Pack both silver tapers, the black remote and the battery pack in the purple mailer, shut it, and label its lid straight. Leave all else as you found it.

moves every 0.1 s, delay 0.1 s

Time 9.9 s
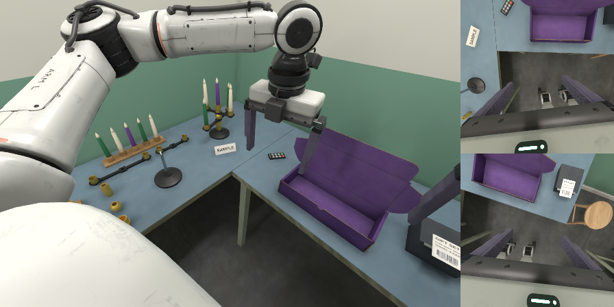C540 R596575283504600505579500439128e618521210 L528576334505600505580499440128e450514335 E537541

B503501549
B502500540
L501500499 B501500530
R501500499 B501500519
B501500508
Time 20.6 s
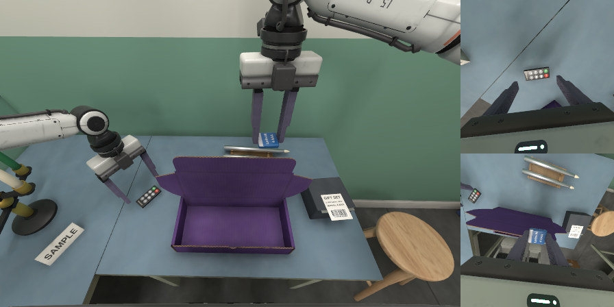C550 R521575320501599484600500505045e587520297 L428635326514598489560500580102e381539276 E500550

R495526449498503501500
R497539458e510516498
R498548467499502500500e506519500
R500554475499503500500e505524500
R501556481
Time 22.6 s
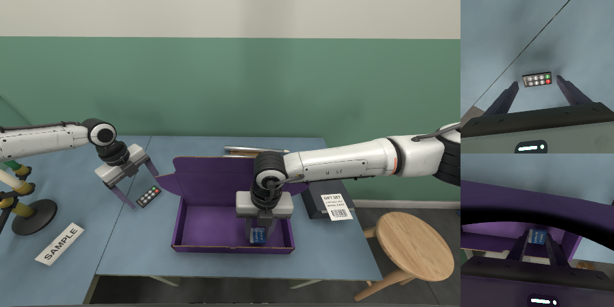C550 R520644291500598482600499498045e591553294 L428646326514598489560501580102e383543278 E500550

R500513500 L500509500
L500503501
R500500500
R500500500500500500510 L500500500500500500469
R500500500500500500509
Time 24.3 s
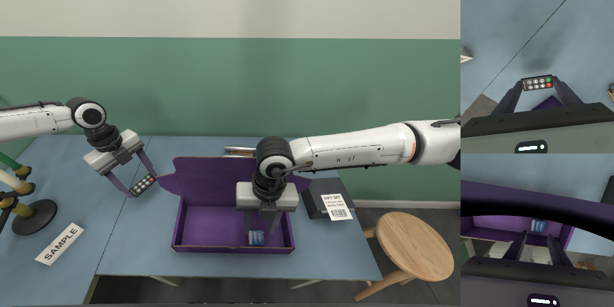C550 R520628291500599483600500498054e593547295 L431626326514599490560500580081e380537275 E500550

R498443502e502470502 L516444489
R498443504e500470501 L517448483500501500500e498490496
R498444507499502500500e500471500 L519457473500505499500e496485492
R498445511500506500500 L522469464499510499500e497482493
R498448520501514501500 L527488457499517500500e500491499
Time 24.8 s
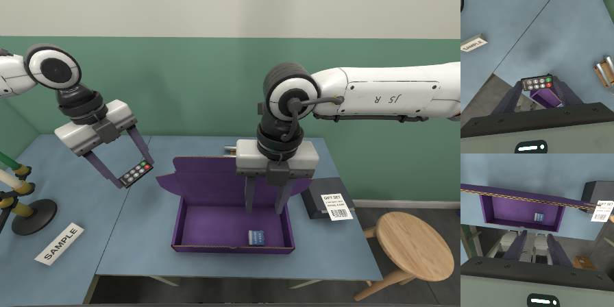C550 R519596293499599483600500495054e594530296 L440599315513599490564499577081e378527271 E500550

R499453528501520501495 L532506455499524500500e506499508
R500462539501524501500 L538518461499527500500
R501474548501526502490 L543525468499527500500
R503490554501526502500 L547528476499527499500
R504504556502526501497 L548529481499526499500
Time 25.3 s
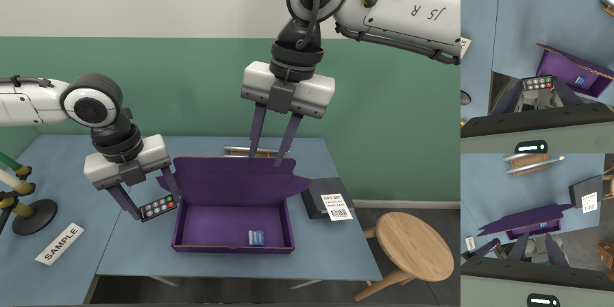C550 R519575314490599487589503455044e595520294 L460605294506599484592501540081e384525279 E500550

R504517554502526501500 L547532486500526499500e549513537
R505528551503526501500 L544534489500524499500
R505537546503527501500 L533533493500517499500
R505543542503527502500 L521529497501509499500
R504546538503526502500 L509516499501503499500
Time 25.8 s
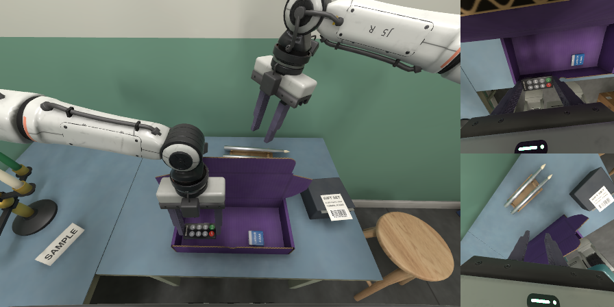C550 R521589341484599496556506417041e591525296 L482623288499598482600501499081e410534297 E500550

R504548534503526501497e495520503 L502505500
R504551531503526501500e493518503 L500500500
R504552529503526501500e491522503
R504553526503524501500
R504553523503520501500
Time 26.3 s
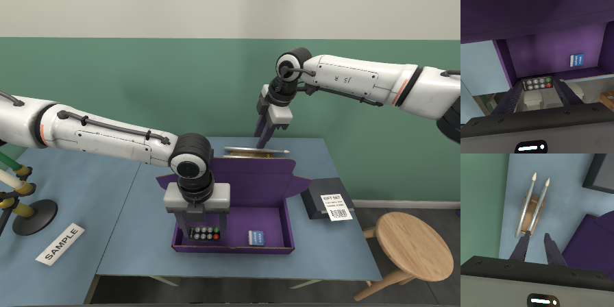C550 R524616359483598508509510401038e587537299 L484626288500599483600500498081e413537298 E500550

R503546516502512501500
R501535509501505501500
R500520504501502500500
hold
hold
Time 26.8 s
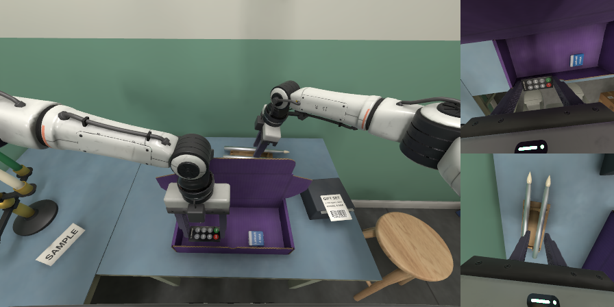C550 R525634365484598513492512401038e581548299 L484626288500599483600500498081e413537298 E500550

hold
R500511499 L500517504
R500522498 L500535507
R500525499500501500500 L500541507
R500520500 L500538506
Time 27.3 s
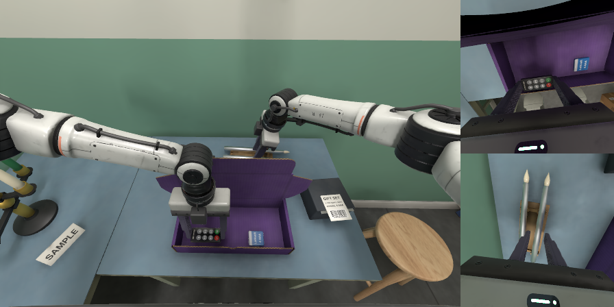C550 R525640365484598513492512401038e580550299 L484636289499598482600500498081e414542298 E500550

R499518499 L500532503e506516500
R500516500 L500524501e507510501
R500510500 L500513501e503506500
hold
hold
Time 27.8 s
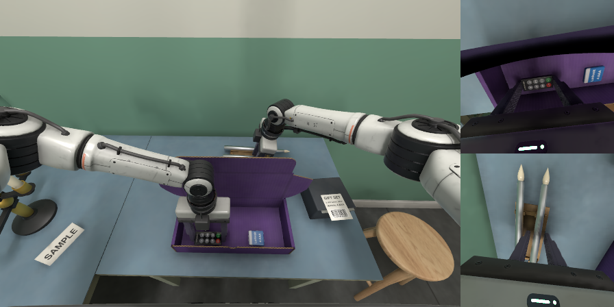C550 R525647365484598513491512401038e578555298 L484649291500599483600500498081e417549298 E500550

R500500500500500500475 L500500500500500500510
L500500500500500500509
hold
hold
hold
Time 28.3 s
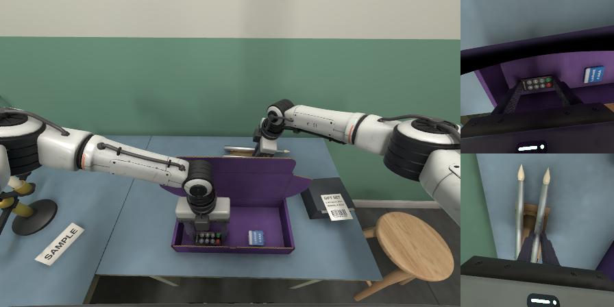C550 R525647365484598513491512401019e578555299 L484649291500599483600500498089e417549298 E500550

hold
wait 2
R500485499 L500487500
R499468497 L500472499500501500500
R498454493 L499459498500506500500
R496448489 L496453497501511499500
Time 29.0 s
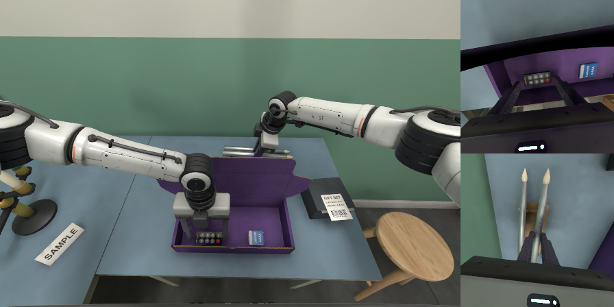C550 R525637364484598514491513401019e581551299 L484640290499599483600500496090e415546298 E500550

R495445486500500500500e516467499 L492457496501517498500e489472499
R493446482e516467497 L486467495501523498496e488474497
R493447479502499500500 L478474496502525498500
R493449477503499500500 L472479498502526499479
R492450474503499500500 L471480501502526499500
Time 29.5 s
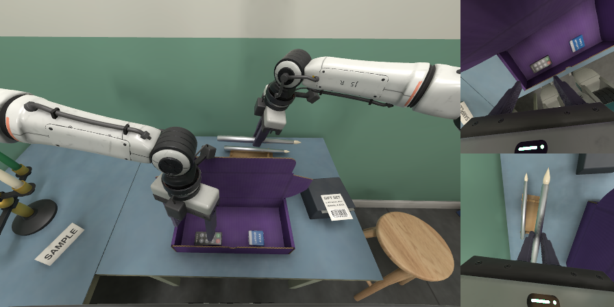C550 R522608354484597517492516402019e590534297 L476620289498599487591497459076e407532296 E500550

R493452471503499499500 L472479504502526498480
R494455467503499499500 L472479506502526498500
R493458463504499500500 L471480507502525498485
R494463458504499500500 L471481508501525498500
R494470453503499500500e509478489 L470482508502526499500
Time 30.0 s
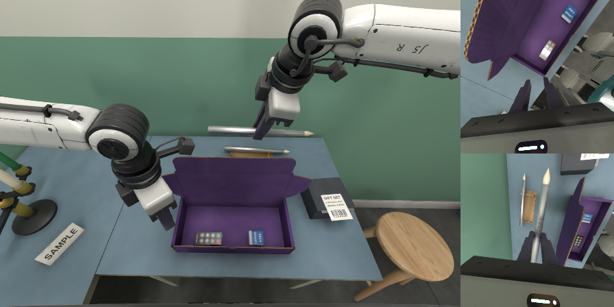C550 R518582336484596525494524403019e598520292 L460609291497600493560496420034e391526285 E500550

R494481449503499500500 L470483509502526499500
R493492447503499500500 L470484510502526498500
R491508451503499500500 L469484511502526498500
R488523458503499499500 L469485511502525499497e479498470
R485538471503499499500 L468485511502520499500e483498471
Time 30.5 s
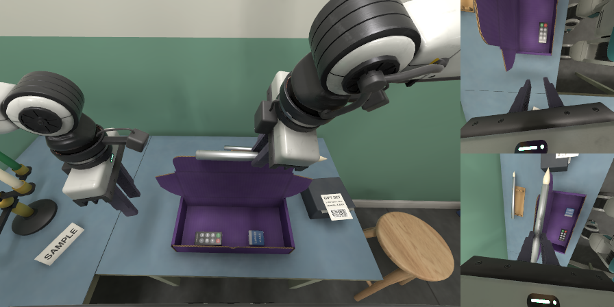C550 R514578309484593532496532405019e601512289 L443599297499600498515498401034e376524269 E500550

R483548484503499500500 L469487510501513499500
R482553494504499501500 L481492507501506500500
R482554501504498501500
R484554505504499500500e474532514 L500500500
R486552507503499500500e477531510
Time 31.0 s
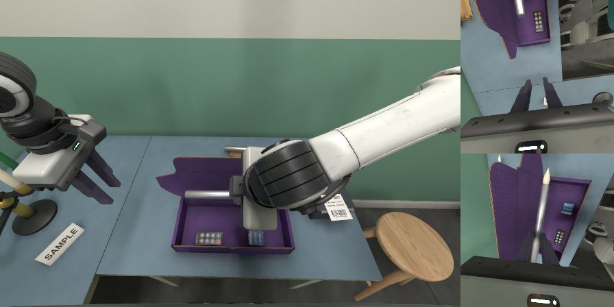C550 R505606303484591538498538408019e587524298 L433595300500600500498500400031e370525258 E500550

R489544506502499500500
R494534504
R498519502
hold
R500500501
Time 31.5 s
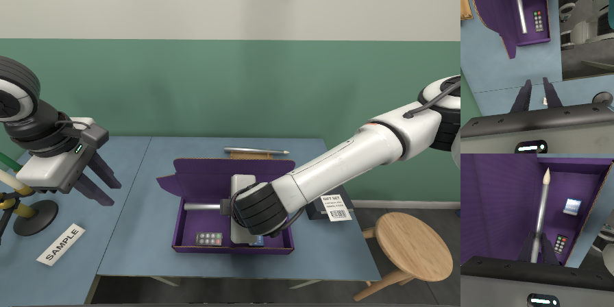C550 R501625305484590540498541409019e579539301 L433596300500600500498500400031e370525258 E500550

hold
R500502501
R501517503
R502533506
R503539507
R502537506
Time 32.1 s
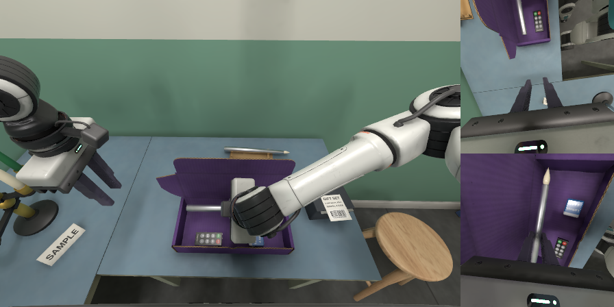C550 R501633307484590540498540409019e579544301 L433596300500600500498500400031e370525258 E500550

R501532502e497519497
R501525500500500500510e496513498
R500514500500500500508
hold
hold
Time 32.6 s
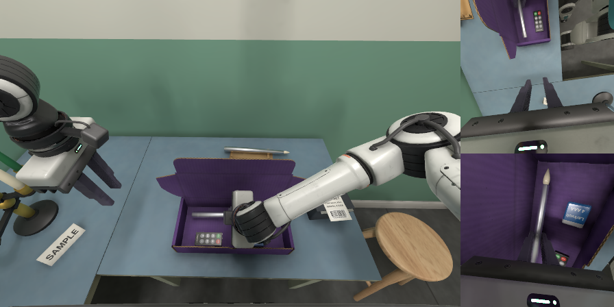C550 R502648309484590540499541409019e577553299 L433596300500600500498500400031e370525258 E500550

hold
hold
hold
hold
hold
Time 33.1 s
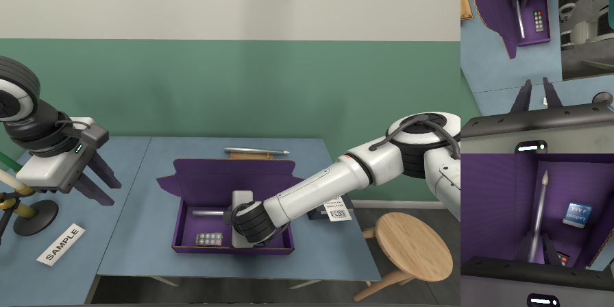C550 R502648309484590541498541409026e577553299 L433596300500600500498500400031e370525258 E500550

R500487498
R500471496
R499457491499500501500
R498450484498501500500e504469505
R498448479498501500500e497468504
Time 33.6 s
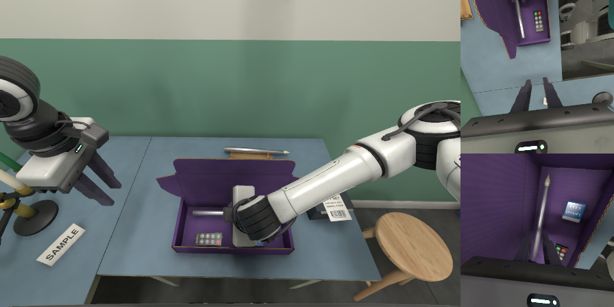C550 R501637306483590540498540408027e579547300 L433596300500600500498500400031e370525258 E500550

R498448474497501500500e497469503
R498449472497501500500
R499449472497501499500
R500448476497501499500
R502448484497501500500
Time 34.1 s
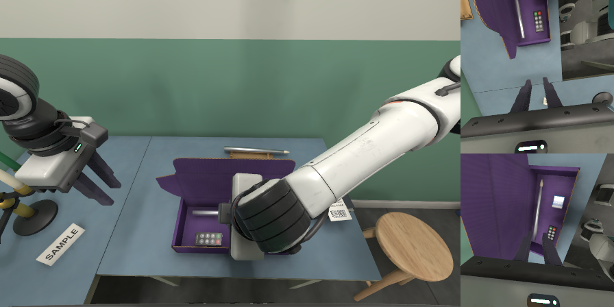C550 R501607293484592536496536407027e578530301 L433596300500600500498500400031e370525258 E500550

R505452501497501500500
R508457519497501500500
R510465535497501500500
R512473546497501500504
R513481552497501500500e523498490
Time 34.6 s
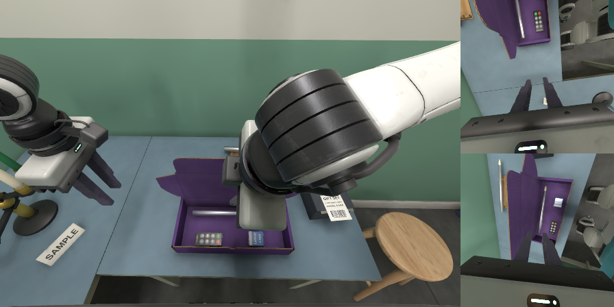C550 R504582297484594531495530405027e587517297 L433596300500600500498500400031e370525258 E500550

R513487555498501500506
R513492556498501500500
R514498556498501500500
R514503556499501500503
R514508556500501500504
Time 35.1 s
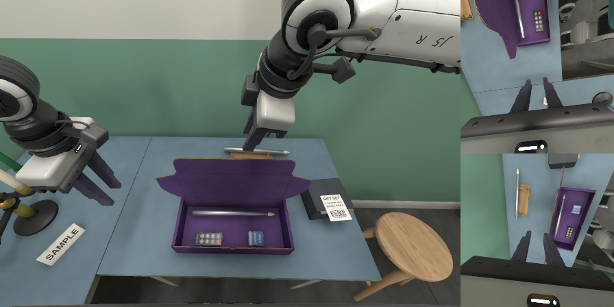C550 R512576327484595525493524403033e595520294 L433596300500600500498500400031e370525258 E500550

R513515554
R513522552
R512530548
R511537544
R510543538
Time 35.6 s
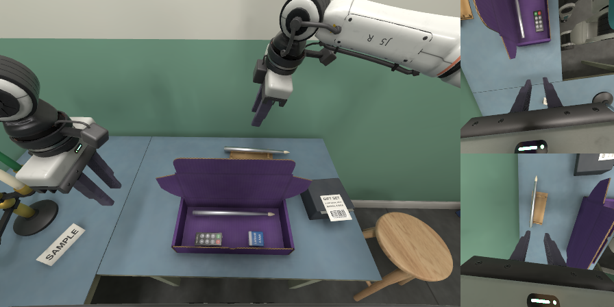C550 R519586356484596524492523403037e591527297 L433596300500600500498500400031e370525258 E500550

R509548533
R508552527
R507555522
R505556517
R503555513
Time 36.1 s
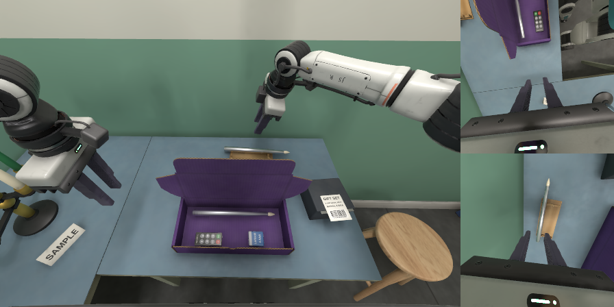C550 R525612373484596524492523403037e584541299 L433596300500600500498500400031e370525258 E500550

R502548509
R501537504
R500520501
hold
hold
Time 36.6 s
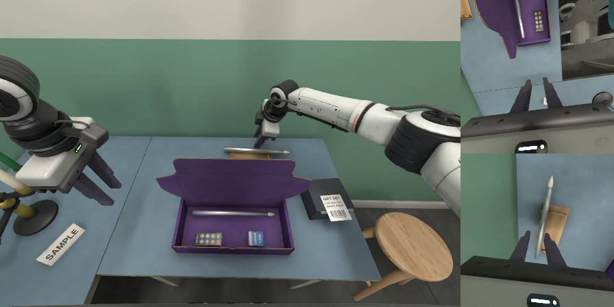C550 R527634377485596525492524403037e577552299 L433596300500600500498500400031e370525258 E500550

R499500500
R499502500
R499511500500499500500
R500520499500498500500
R500523499
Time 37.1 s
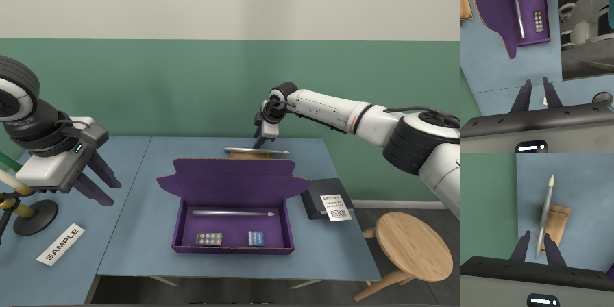C550 R526636378484595525493524403037e576553299 L433596300500600500498500400031e370525258 E500550

R500520500500499500500
R500519500
R500516501
R500510500
hold
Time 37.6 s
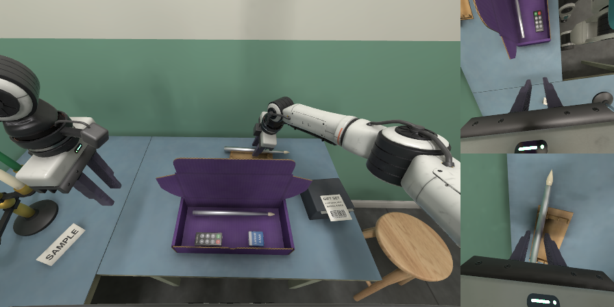C550 R526647377484596525494524403037e572559298 L433596300500600500498500400031e370525258 E500550

hold
R500500500500500500476
hold
hold
hold
hold
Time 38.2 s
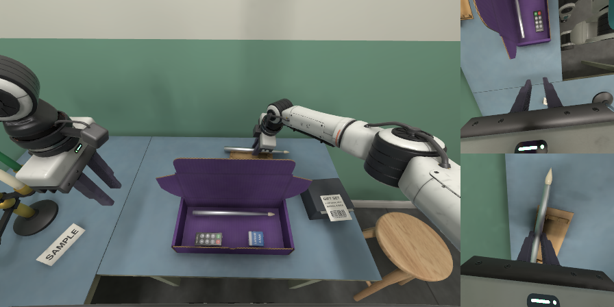C550 R526648377484596525494524403019e572559298 L433596300500600500498500400031e370525258 E500550

hold
R500500500500500500493
R500500500500500500504
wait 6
R500483498
R499466496
R498453490
R497446484e527468501
R496444479
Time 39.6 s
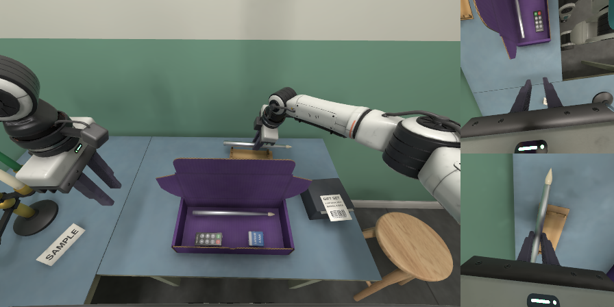C550 R526635375484595525494525403019e579553299 L433596300500600500498500400031e370525258 E500550

R495446474
R493448470
R491449467
R490452464
R489454462
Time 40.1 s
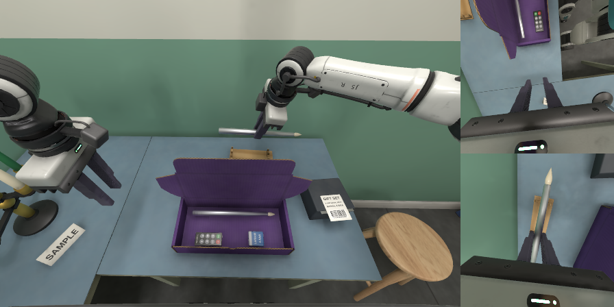C550 R523605361484595526494525403019e592536297 L433596300500600500498500400031e370525258 E500550

R487457459
R485461457
R483466453
R481471450498499500500e496479499
R479478448
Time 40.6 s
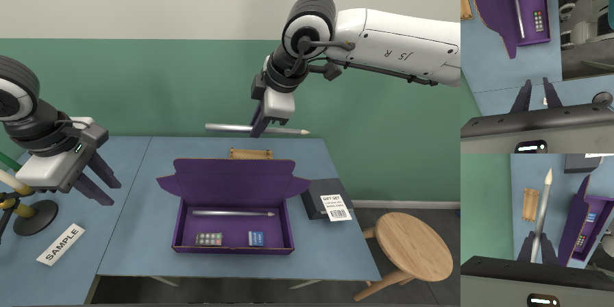C550 R515583338484595526494525403019e596525294 L433596300500600500498500400031e370525258 E500550

R477487446498499500500
R477502446498498500500
R479516449498498500500
R484534459498499500500
R488547470498499500500
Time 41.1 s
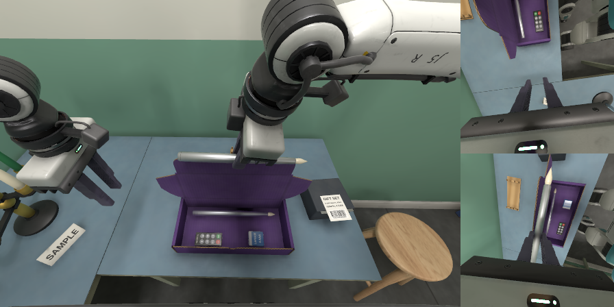C550 R504580309484596523497523403019e590519296 L433596300500600500498500400031e370525258 E500550

R493555479e489525507
R497558486499499501500
R499559492
R500557496
R500548498
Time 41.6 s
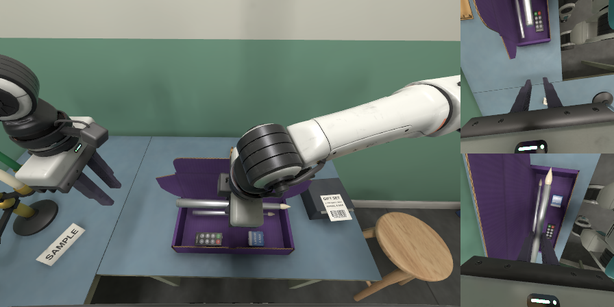C550 R500610298483596521498521402019e584534300 L433596300500600500498500400031e370525258 E500550

R501537499
R501520500
hold
hold
hold
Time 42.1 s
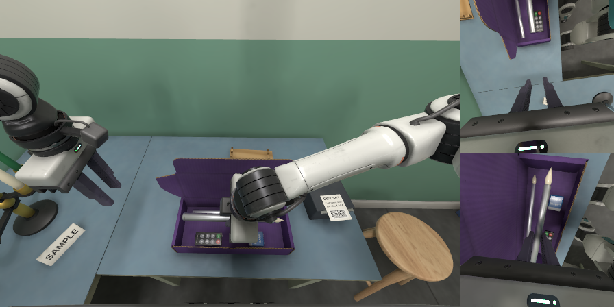C550 R500626297483596521498521402019e583544299 L433596300500600500498500400031e370525258 E500550

hold
R500517504
R500535507e497516498
R500540507
R500537505
R500532502
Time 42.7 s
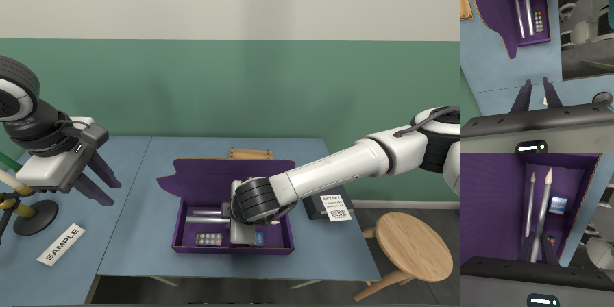C550 R500638300483596521498521402019e582550298 L433596300500600500498500400031e370525258 E500550

R500525501500500500510
R500513501500500500508
R501504500
hold
hold
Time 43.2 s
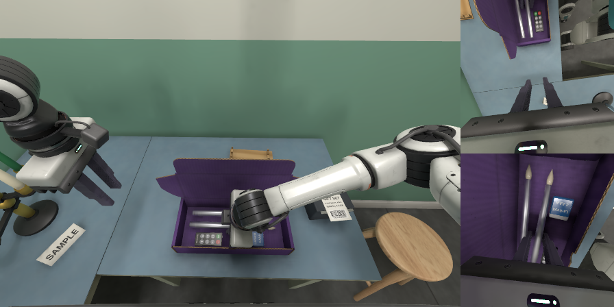C550 R500649301483596521498521402029e581557297 L433596300500600500498500400031e370525258 E500550

hold
hold
hold
R501487500
R503472499
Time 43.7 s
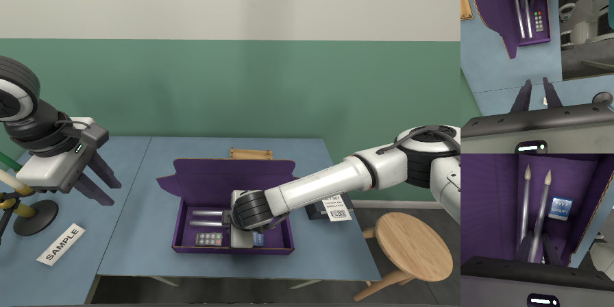C550 R501649300483596521498521402027e581557297 L433596300500600500498500400031e370525258 E500550

R507459498e511474503
R514452497e518467501
R526454495e530469494
R537461492499500500503e539471486
R545469491498500499500
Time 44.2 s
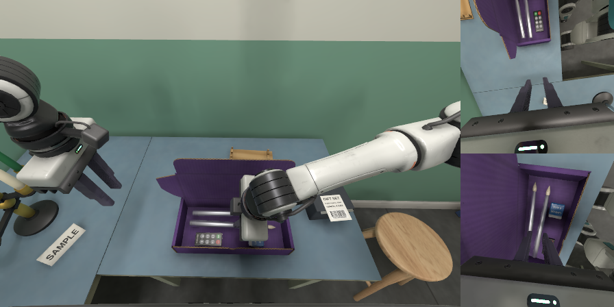C550 R508628299483596521498521402027e591543297 L433597300500600500498500400031e371525258 E500550

R550474490496500497505
R550473492493501494500
R547468494491501492500
R545464496490501491500
R544464497490501491500e520477476
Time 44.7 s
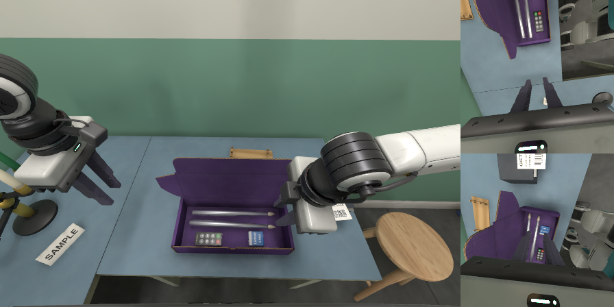C550 R534610294490599512498512401032e614529282 L433596300500600500498500400031e370525258 E500550

R540470498492501493500e519483476
R534479498494500496500e517493477
R520489499e509497486
Re501498497
R501500500
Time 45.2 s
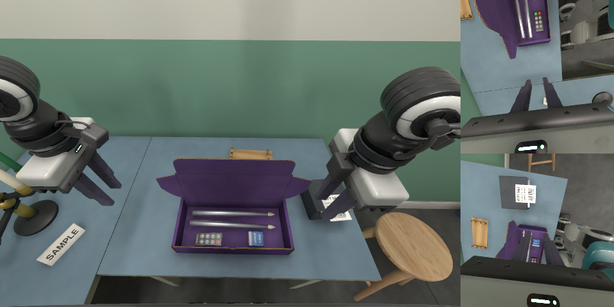C550 R552596293499600500499500400032e624523269 L433596300500600500498500400031e370525258 E500550

hold
B499500500
B491500500
B478500498
B463500497
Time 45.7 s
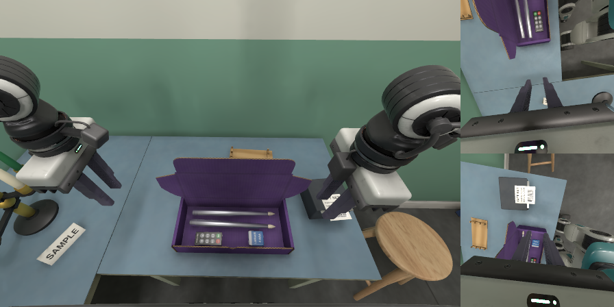C550 R553597292499600500498500400032e624523268 L433596300500600500498500400031e370525257 E500550

B452500496
B446500496
L500500500 B446500496
B451500497
B461500497
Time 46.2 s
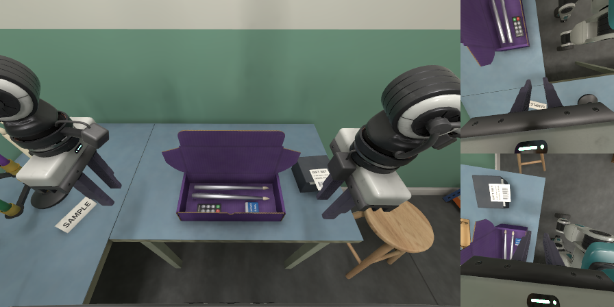C550 R553596293500600500498500400032e624523269 L433596300500600500498500400031e370525258 E500550

B475500498
B490500499
hold
hold
hold
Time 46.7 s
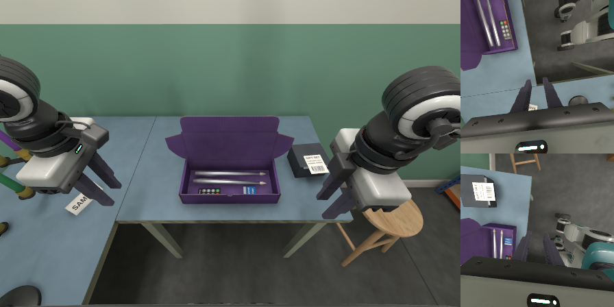C550 R553596293499600500498500400032e624523269 L433596300500600501498501400031e370525258 E500550

hold
hold
hold
R500500518 L506500520
R500500537 L512501540
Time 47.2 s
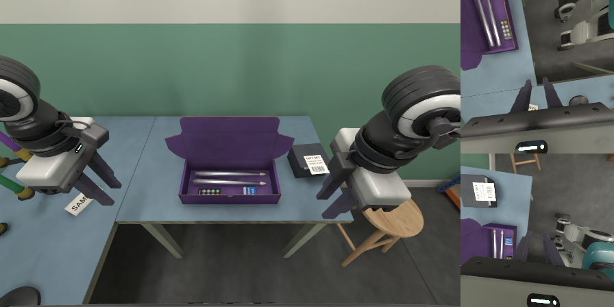C550 R553596293500600500498500400032e624523269 L433596300500600500498500400031e370525258 E500550

R501502549 L515503553
R500502553 L515503557500499500500e529494539
R499501553501499500500 L517501557
R498501554e478498522 L518500558
R497501555e475498523 L518502558
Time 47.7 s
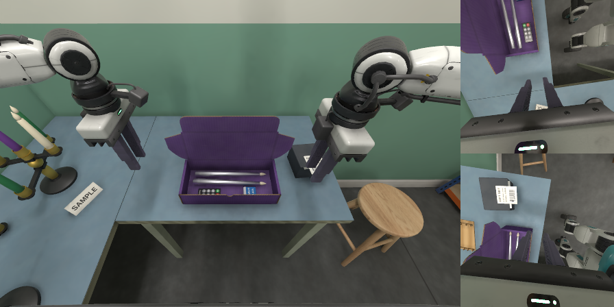C550 R553597318500600499499499400032e616523279 L441597328500600499499499400031e385522279 E500550

R497500555 L517503556501499500500
R498501554501499500500 L515506546
R499502552 L511509534
R498506542 L505507519
R498509529
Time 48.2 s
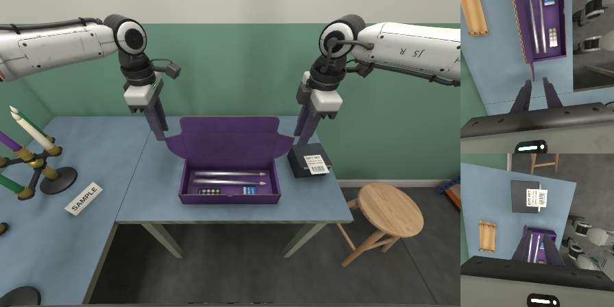C550 R552598348500600499500499400032e601525291 L449600354500600499500499400031e405526294 E500550

R499506515
R500502505
hold
hold
hold
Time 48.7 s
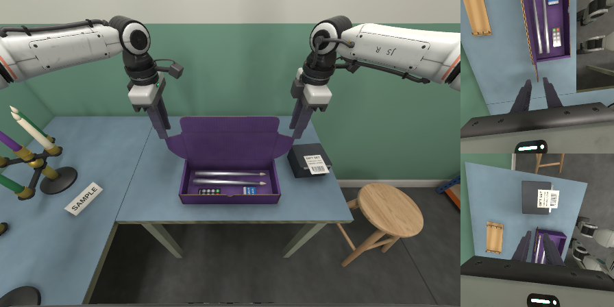C550 R551601356500600500500500400032e595527295 L450600356500600500500500400031e406526295 E500550

hold
R500499501
hold
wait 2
R500512500 L500511500
R500523500 L500523500
